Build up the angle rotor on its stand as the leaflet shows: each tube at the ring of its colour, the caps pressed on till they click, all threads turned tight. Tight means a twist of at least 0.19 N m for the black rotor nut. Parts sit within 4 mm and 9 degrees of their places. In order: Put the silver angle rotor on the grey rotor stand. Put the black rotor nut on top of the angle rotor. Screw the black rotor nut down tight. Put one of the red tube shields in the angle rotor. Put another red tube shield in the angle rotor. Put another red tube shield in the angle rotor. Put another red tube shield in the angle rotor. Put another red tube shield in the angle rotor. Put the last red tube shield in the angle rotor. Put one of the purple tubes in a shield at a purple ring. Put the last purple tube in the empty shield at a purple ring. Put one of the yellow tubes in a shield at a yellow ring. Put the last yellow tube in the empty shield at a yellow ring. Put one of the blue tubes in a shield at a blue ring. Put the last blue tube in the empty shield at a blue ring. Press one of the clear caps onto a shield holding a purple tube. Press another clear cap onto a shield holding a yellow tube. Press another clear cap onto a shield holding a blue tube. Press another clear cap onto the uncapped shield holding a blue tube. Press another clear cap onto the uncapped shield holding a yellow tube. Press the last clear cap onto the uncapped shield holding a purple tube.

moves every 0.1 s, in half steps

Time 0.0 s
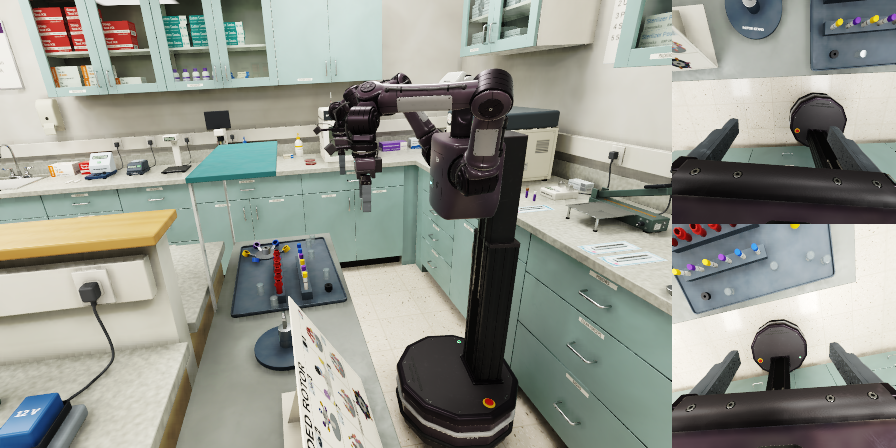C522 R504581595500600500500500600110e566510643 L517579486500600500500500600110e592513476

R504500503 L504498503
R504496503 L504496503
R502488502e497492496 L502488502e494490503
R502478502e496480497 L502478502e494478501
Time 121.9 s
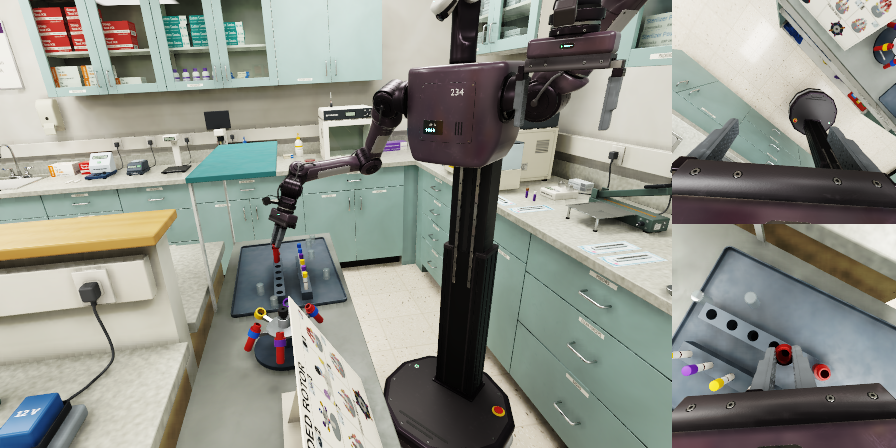C522 R439639557466590474434497575018e531575608 L589523400500600500429500570110e649456446

R515472405509492511500
R516480399509492511500
R516484401509492511500
R516486401509492511500
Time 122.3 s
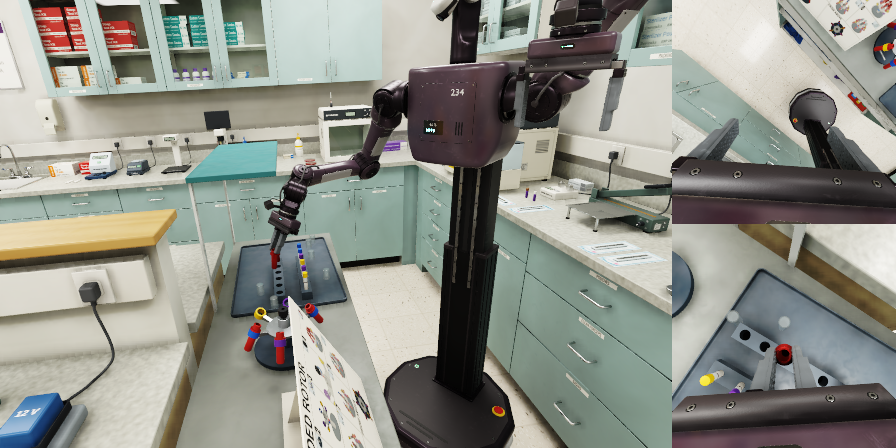C522 R441635535460589478430486570018e528578603 L589523400500600500429500570110e649456446

R518486401508492513500
R518486401508492513500
R516488399509492511500
R516488399509490511500
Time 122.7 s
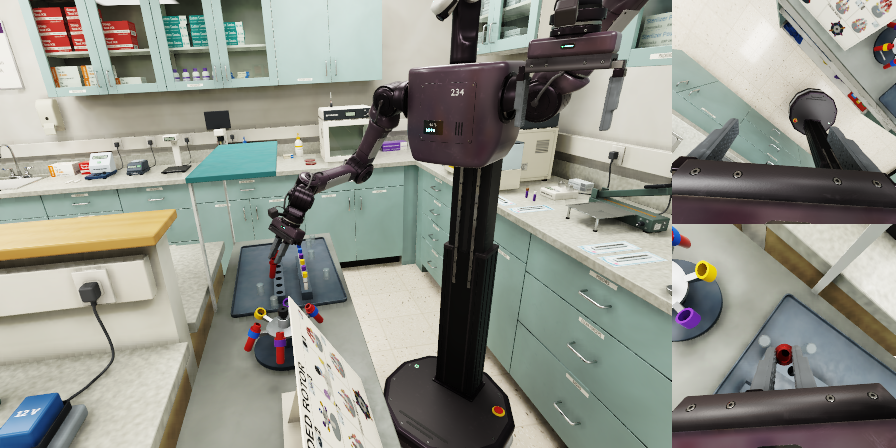C522 R445632510453586482428474564018e520579595 L589523400500600500429500570110e649456446

R516488401509490511500
R516488401508492513500
R516486401508492513500
R516488401509492511500
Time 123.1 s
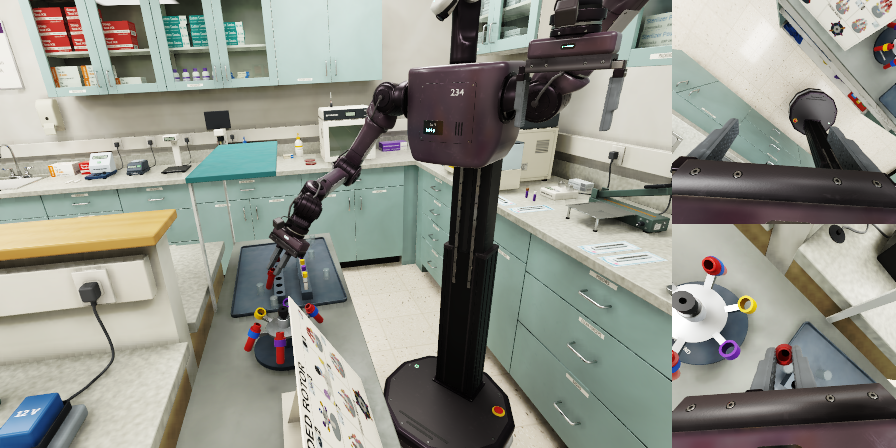C522 R448630488446583485427462557018e508578583 L589523400500600500429500570110e649456446

R516490401509492511500
R516492401509490511500
R511496405509490511500
R506506424507492509500
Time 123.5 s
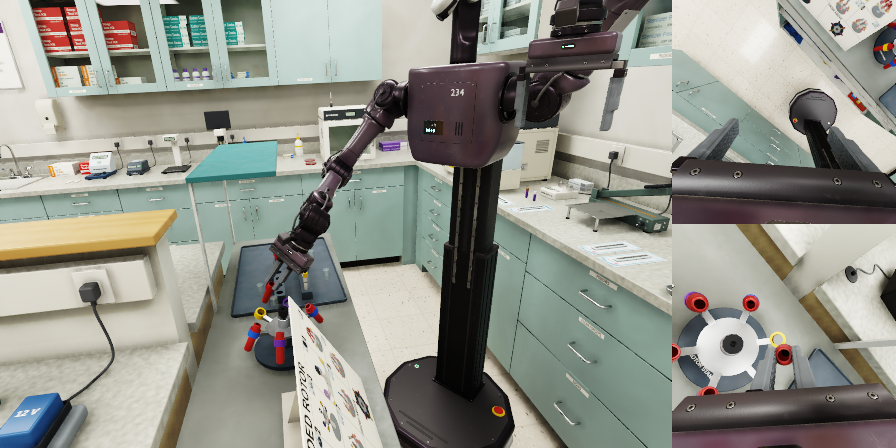C522 R450629466440579487427452549018e500575564 L589523400500600500429500570110e649456446

R501512450503494506500
R499510478
hold
R501498504500500500500
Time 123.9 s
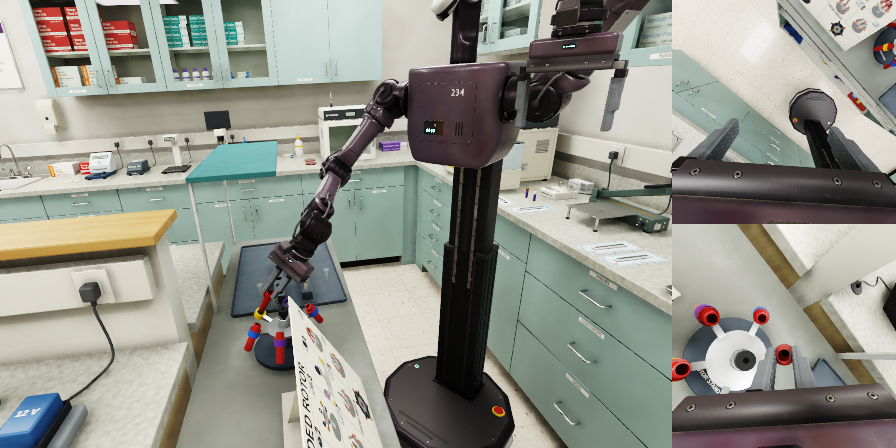C522 R450631461438578487427450547018e498573557 L589523400500600500429500570110e649456446

hold
hold
hold
hold
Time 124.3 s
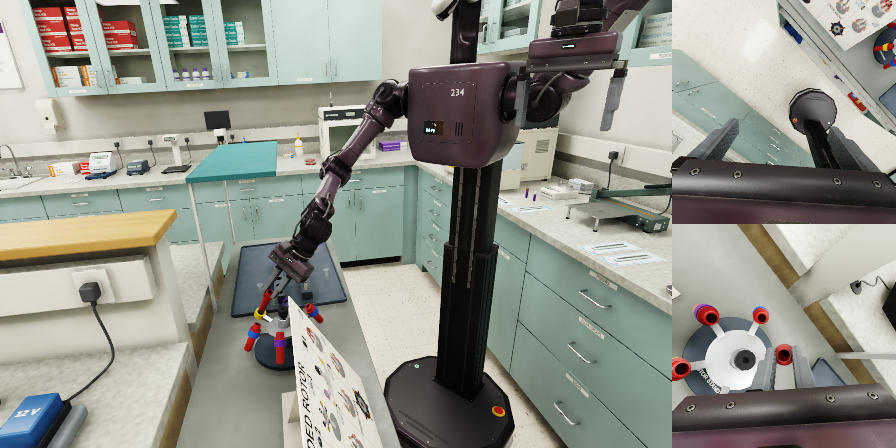C522 R450631461438578487427450547018e498573557 L589523400500600500429500570110e649456446

R499500504
hold
hold
hold
hold
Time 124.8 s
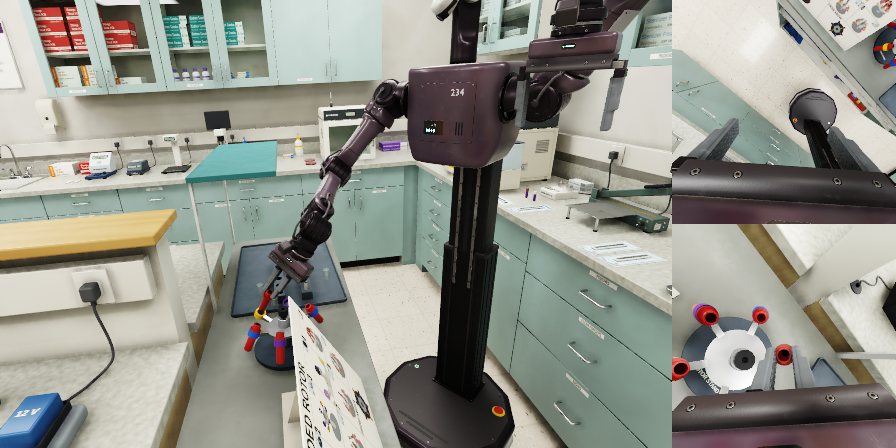C522 R450631461438578487427450547018e498573557 L589523400500600500429500570110e649456446

R495504505
R493512507498500502500
R491518509
R491520509
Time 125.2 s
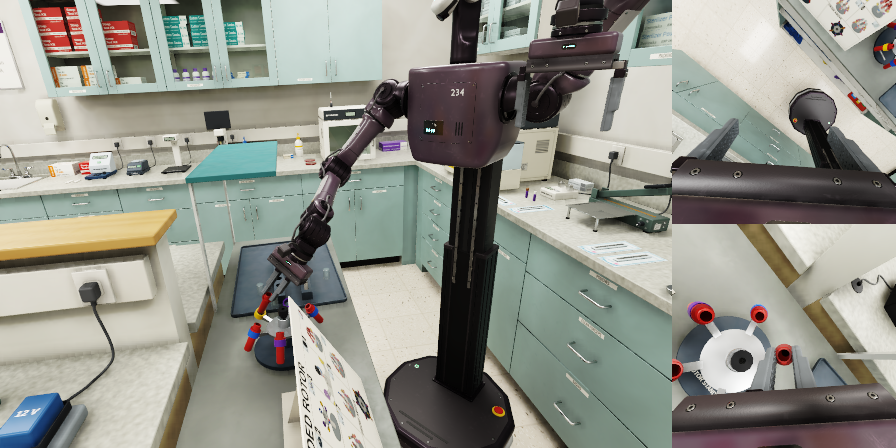C522 R449633462438577486428450548018e498573557 L589523400500600500429500570110e649456446

R486524510
R484532514
R482536514
R482538514
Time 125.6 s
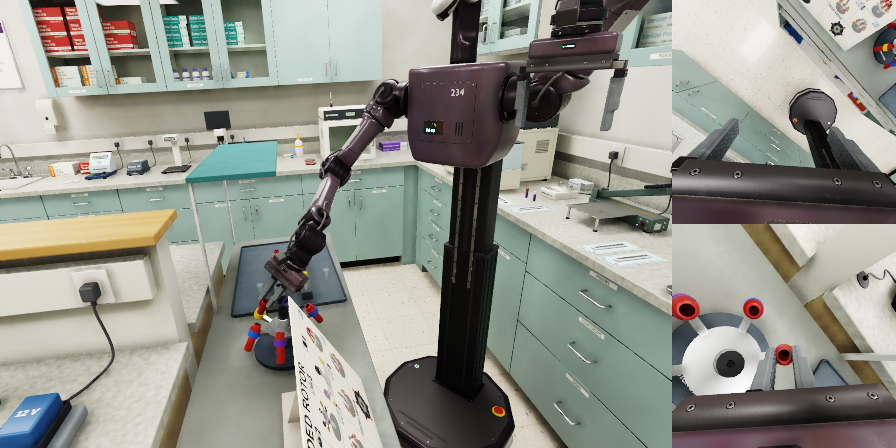C522 R445641464438577486428450548018e498573557 L589523400500600500429500570110e649456446

R484530512
R490522511500498500511
R495510507
hold
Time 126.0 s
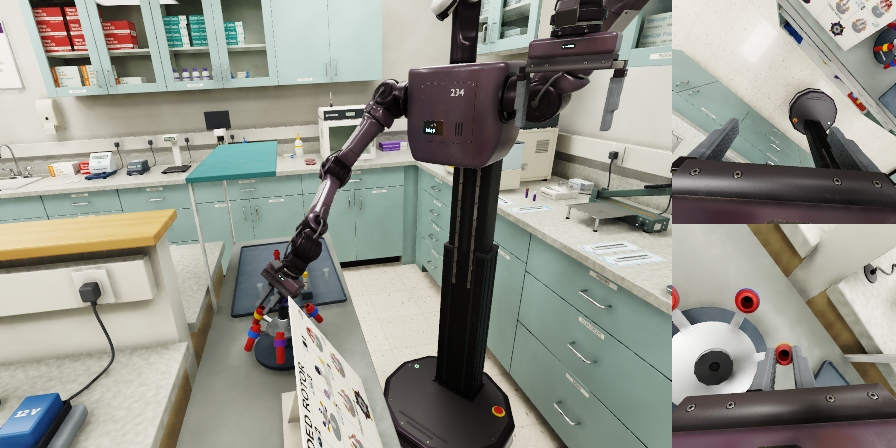C522 R442646466438577486427450547018e498573556 L589523400500600500429500570110e649456446

R502498502
hold
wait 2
R500498502
hold
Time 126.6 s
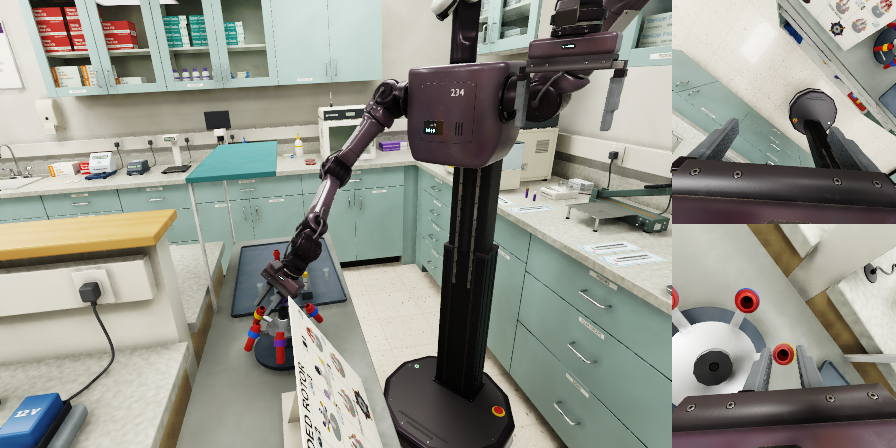C522 R442646466438577486427450547029e498573556 L589523400500600500429500570110e649456446

hold
hold
R511478508498502500500
R518458519496506499500
R513464552492514497500e497500554
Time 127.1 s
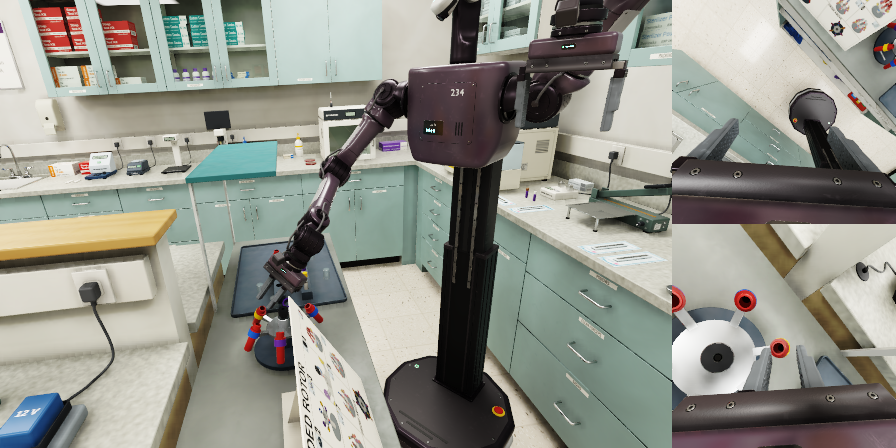C522 R444641468438577486429452551029e498573560 L589523400500600500429500570110e649456446

R504478589486522496500
R496490606484524496500
R491496608486524496500
R490500606486524496500
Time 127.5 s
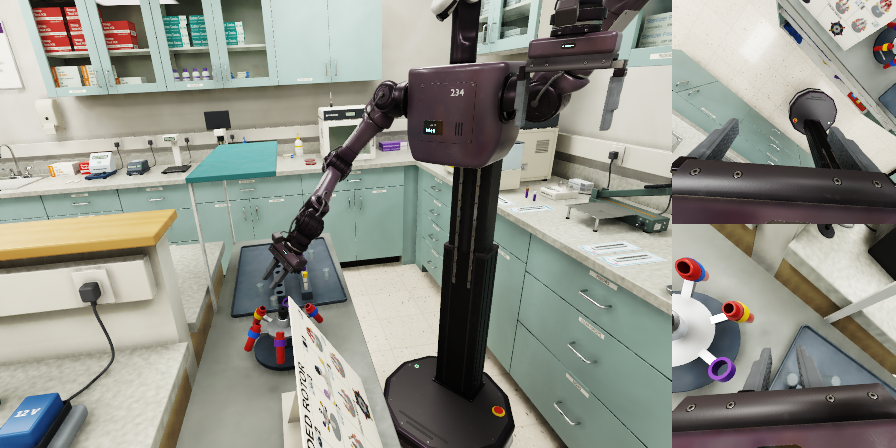C522 R443639491438578489438460568029e500573579 L589523400500600500429500570110e649456446

R492502606486522496500
R492504606486522496500
R492504604486524496500
R492502606486524496500e525476568
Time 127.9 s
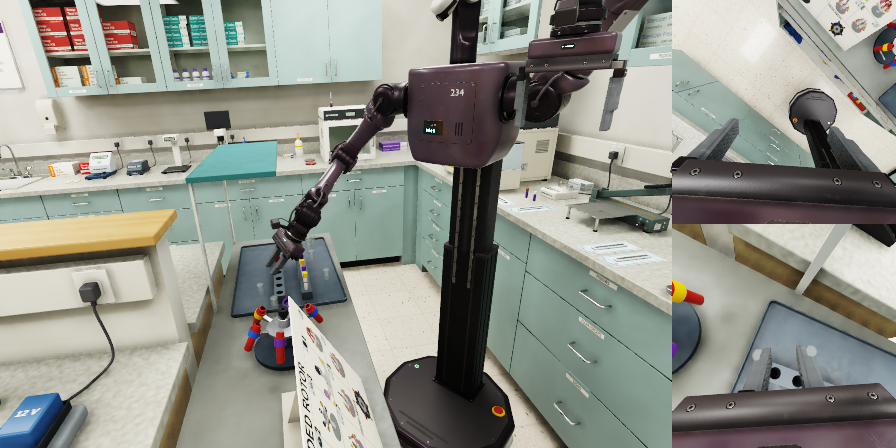C522 R441640514439579491450470581029e506570597 L589523400500600500429500570110e649456446

R490502606484524496500
R490504606484522496500
R492504606486522496500
R492502604486524496500
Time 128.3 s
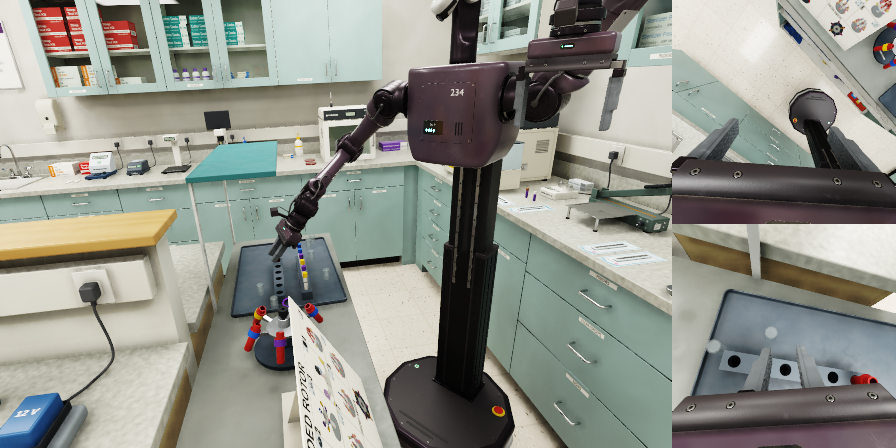C522 R439640535440580492462481591029e513563612 L589523400500600500429500570110e649456446

R492502604486524496500
R492504602486524496500
R492506602486522496500e536476535
R492510602486522496500e534480531
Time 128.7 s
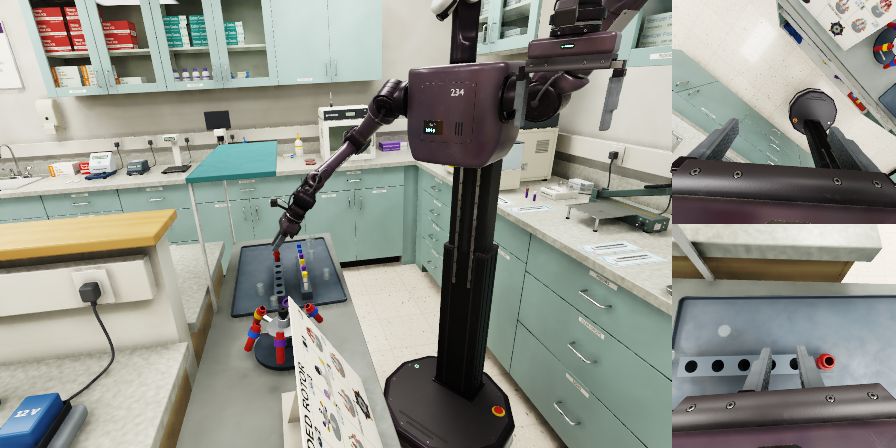C522 R437642560442581494481493598029e522557622 L589523400500600500429500570110e649456446

R492514600488522496500e533488523
R495520578490518499500e527498512
R499524552494512499500e516504502
R500516526498506500500e504504499
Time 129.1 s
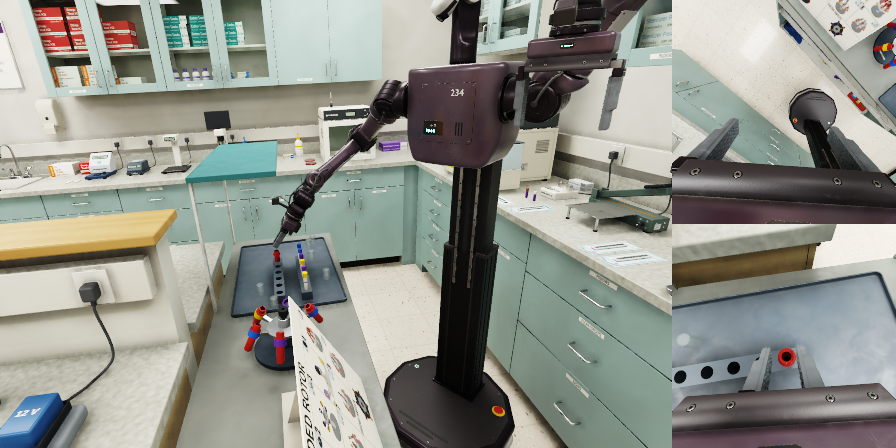C522 R435647575443582496492500600029e528556625 L589523400500600500429500570110e649456446

hold
hold
R502498498500500500500
R502500500
